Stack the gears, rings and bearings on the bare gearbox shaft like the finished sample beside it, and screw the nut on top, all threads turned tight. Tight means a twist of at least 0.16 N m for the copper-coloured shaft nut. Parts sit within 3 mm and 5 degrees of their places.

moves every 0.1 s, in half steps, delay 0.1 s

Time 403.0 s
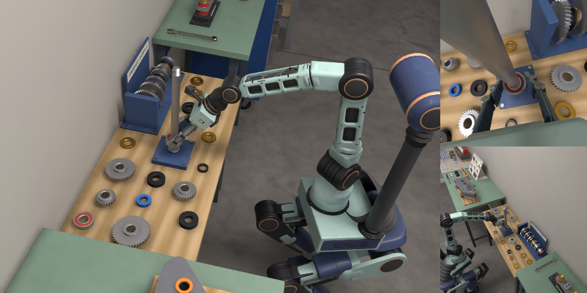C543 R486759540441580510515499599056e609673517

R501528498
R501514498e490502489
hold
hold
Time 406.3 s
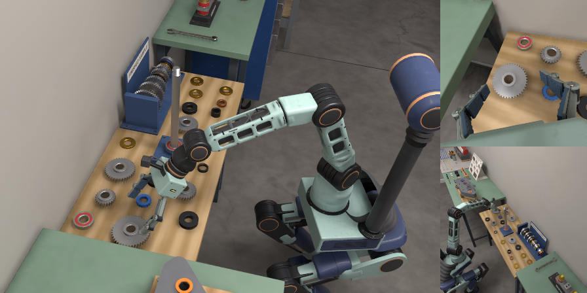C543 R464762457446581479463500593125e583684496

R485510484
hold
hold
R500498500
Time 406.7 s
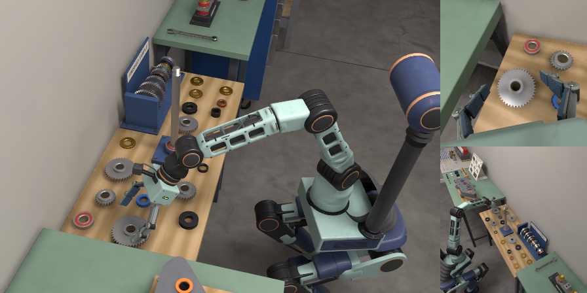C543 R461764454446581478463500593125e581686494

hold
R500510500
R500528500
R498540499
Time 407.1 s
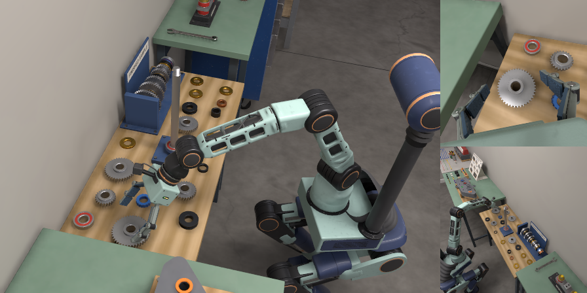C543 R461764454445581478463500593125e581686494

R498540499
R500532500
R502524501
R502514501498498499500
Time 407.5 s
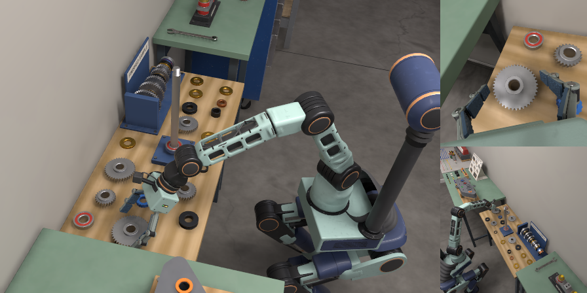C543 R461772454445581478463500593125e579687493

hold
R499500502500500500500
hold
R500500500500500500474
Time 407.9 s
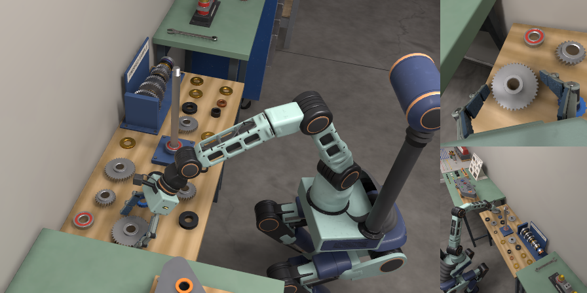C543 R461774454446581477462501593125e579687494

hold
hold
hold
hold
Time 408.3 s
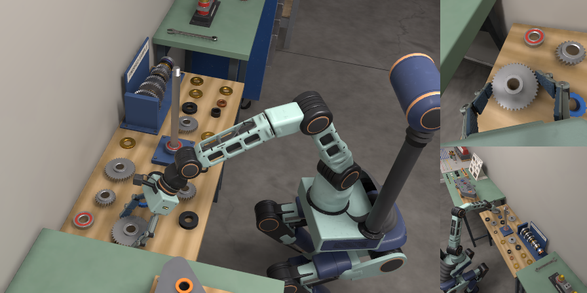C543 R461774454446581477462501592107e579687494

hold
R501494503500500500492
R501482507
R504462515500502500500e517492502
R505440522499504502500
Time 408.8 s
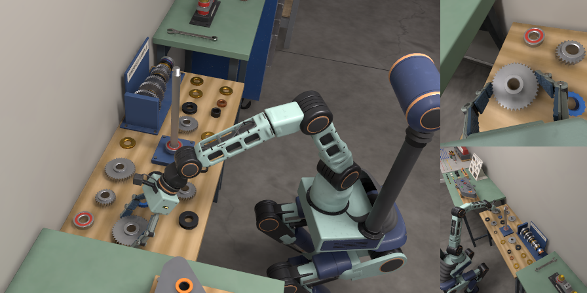C543 R462774454446581477462501593107e579687494

R511420532499506502500
R513410542501508503500
R514406549500508500500
R515406552500510500500
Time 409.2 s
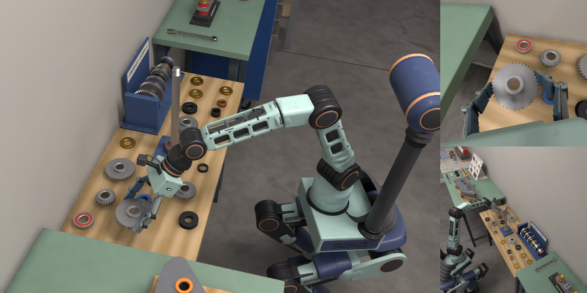C543 R463759461445581480466500594107e586683497

R513404555499512502500
R516402554499514502500
R517400557500516500500
R516402554500514500500
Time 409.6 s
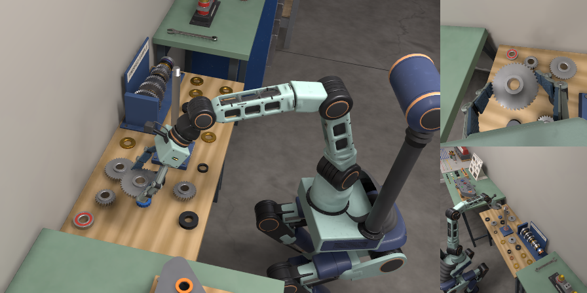C543 R467739473443581485475500597107e593679502

R516406554500514500500
R516404559501516503500
R516402559501516503500
R516406559500516500500
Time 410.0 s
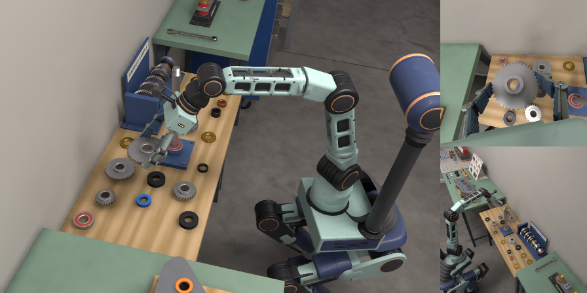C543 R470719486442581492486500599107e597677506

R516408563500516500500
R518408564499516502500
R520414565499514502500
R519416571502514501500
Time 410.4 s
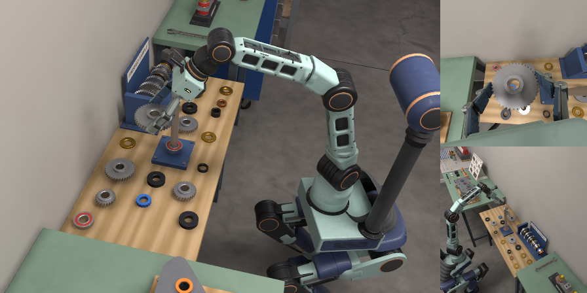C543 R474700499442581498498501600107e596677508

R521422577502514501500
R522432579499514502500
R524448589499512502500
R524472594502510501500
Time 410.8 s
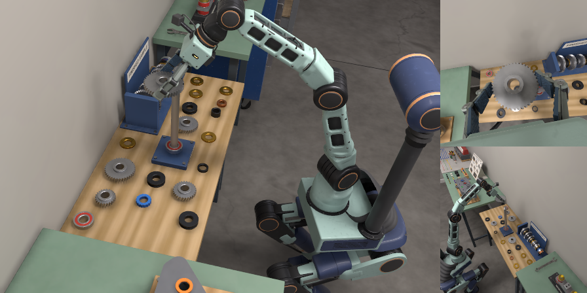C543 R479684515442581505508500600107e591678511

R522492584502508501500
R522500575500506500500
R517504557500504500500
R512506539
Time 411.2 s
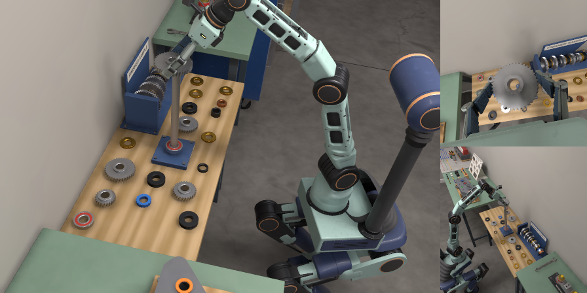C543 R484682536442581508515501599107e595677516

R508502520
R506498510
R504496502
hold
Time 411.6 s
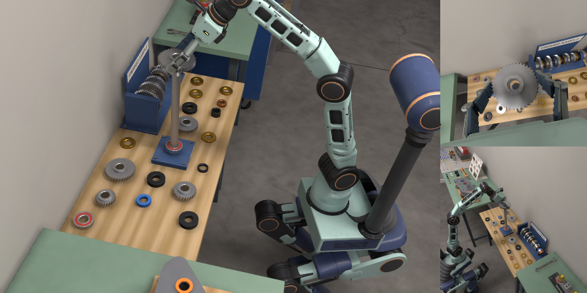C543 R485683540442581509515500599107e596676517

hold
hold
hold
R504494497
hold
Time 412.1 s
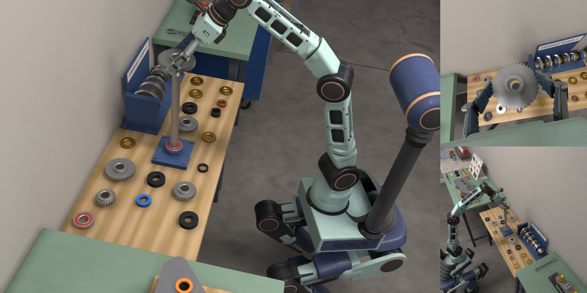C543 R485683540442581509515500599107e596676517

hold
hold
R504504502
R504514502
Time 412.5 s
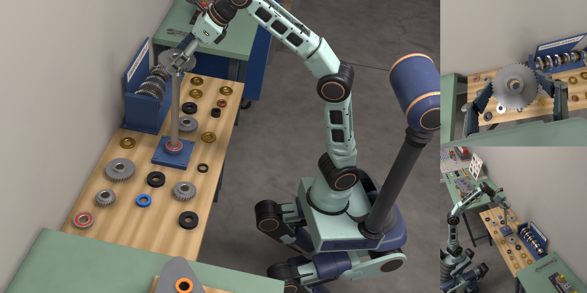C543 R485683540442581509515500599107e596676517

R502520501
R503518499
R503518499
R504518500
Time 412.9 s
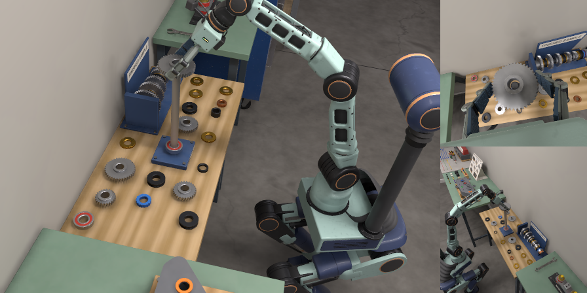C543 R485688540442581509515500599107e600675517

R504518500
R503518499
R503526499
R503534499
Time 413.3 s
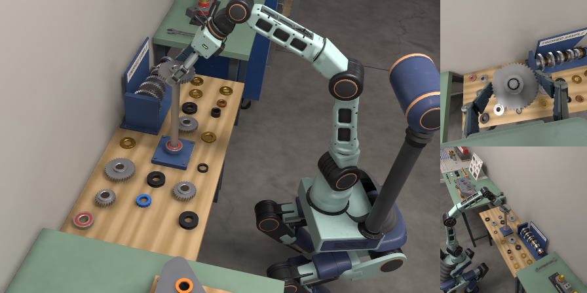C543 R485694540442581509515500599107e604674518

R503546499
R504556502
R502572501
R503580499
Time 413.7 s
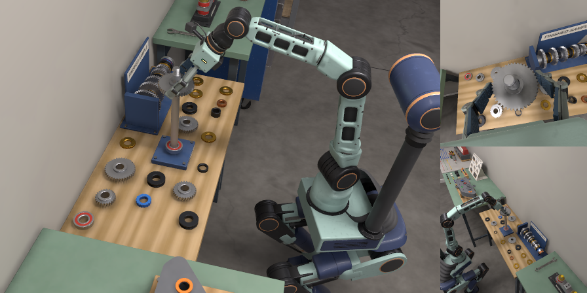C543 R485709540441580509515500599106e610673519

R503586499
R504586500
R504590500
R503586499
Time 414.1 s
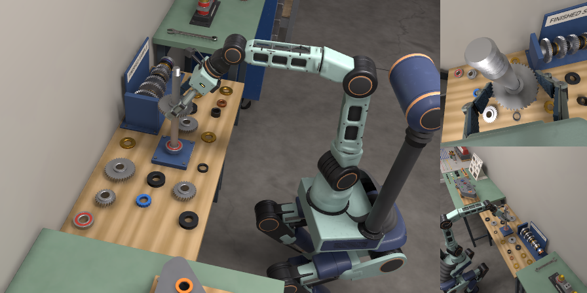C543 R485727540442581509515500599106e613673520

R503588499
R502588501
R502580501
R503570499
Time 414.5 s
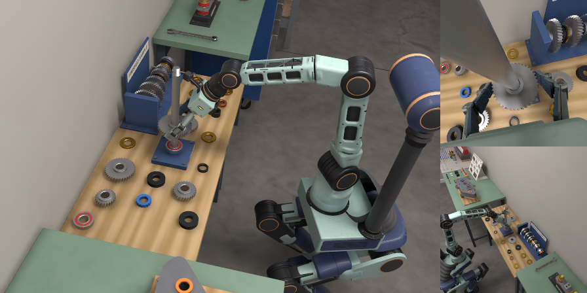C543 R485748540442581509515500599106e611673520

R503558499
R504548502
R502532501
R503520499
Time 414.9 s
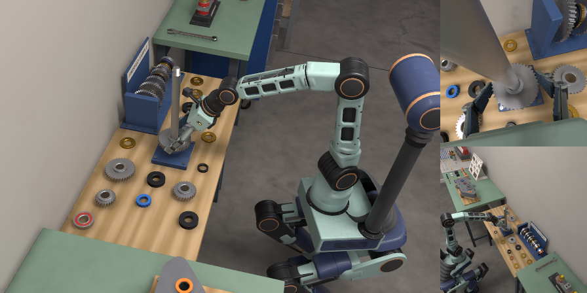C543 R485761540442581509515500599106e607674518

R503510499
hold
hold
R502504501501500498517
hold
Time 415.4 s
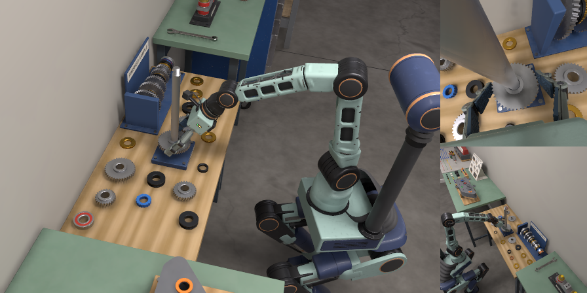C543 R485763540441580509515500599106e606674518

hold
hold
hold
hold
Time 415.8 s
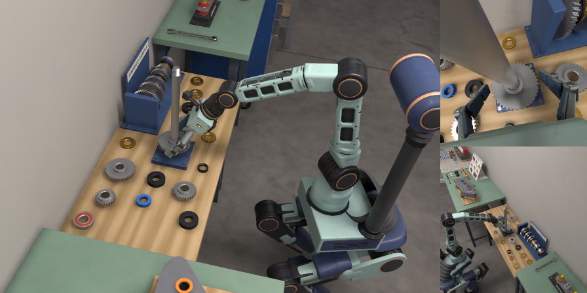C543 R485763540442581509515500599123e606674518

hold
Re498500490
hold
R501498498
R509488504
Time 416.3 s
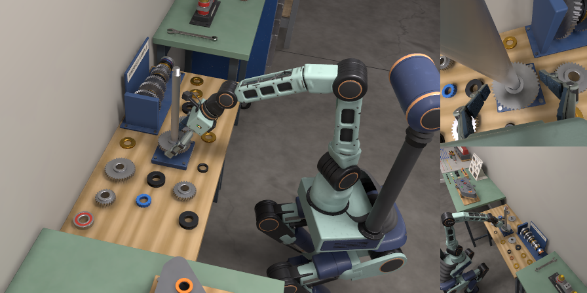C543 R485763540442581509515500599123e606674517

R519474502499500502500
R534466512499502502500
R545466526500506500500
R555470542500508500500
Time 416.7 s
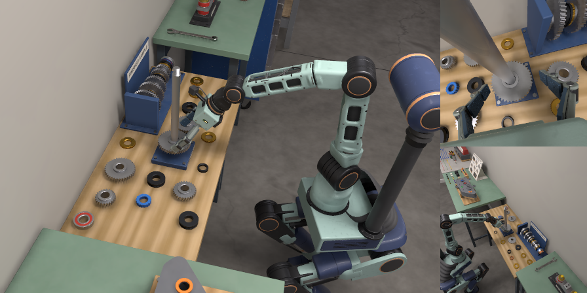C543 R491758542441580510517500599123e612673520

R560476560500510500460
R553484579498514499460
R538492592499518497460
R524500598501520498460
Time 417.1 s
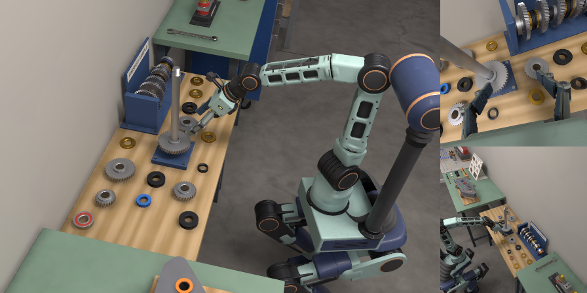C543 R503753559443581516527500596099e625673526

R512504604501522498469
R503508604501524498500
R498510606502526501500
R494510606502530501500
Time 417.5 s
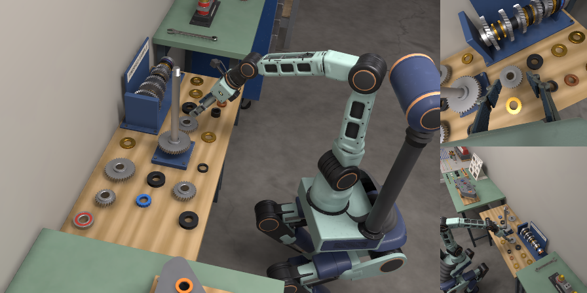C543 R505754579447581524541500591068e619673524

R492510605500530500500e411510477
R491512602500530500500
R489512601503528499500
R491516598503526499500
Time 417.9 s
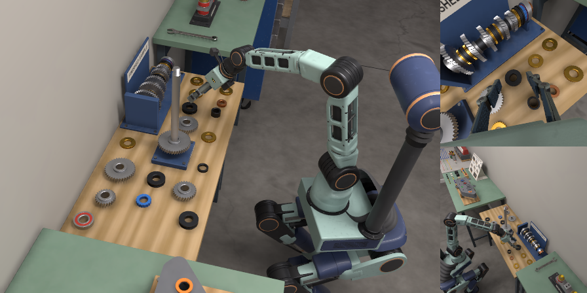C543 R503757602453581535561501580068e601675520

R490516591502522501500
R492514576502516501500
R495514562502512501500
R494514544
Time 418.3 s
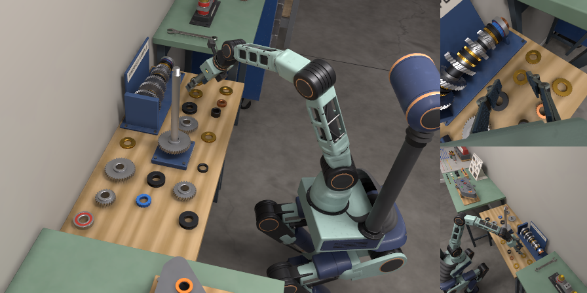C543 R502760621460581542572500570068e584681524

R498514528
R499508515
hold
hold
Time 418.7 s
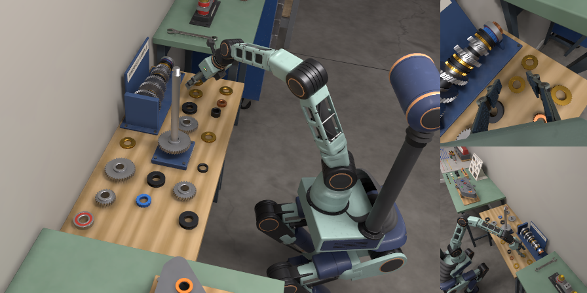C543 R501763627460581542573500569068e579684528

hold
hold
R500518500
R499536502
R499540502
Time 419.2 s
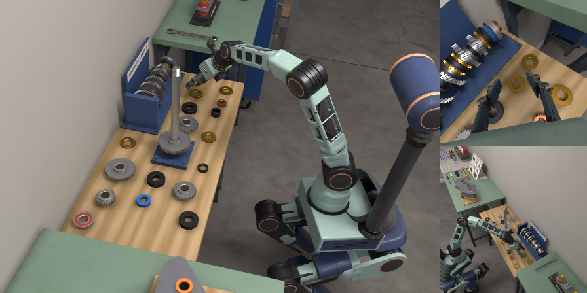C543 R501765627460581543573500568068e579684528

R502534501502500501500
R502528501
R500520500
hold
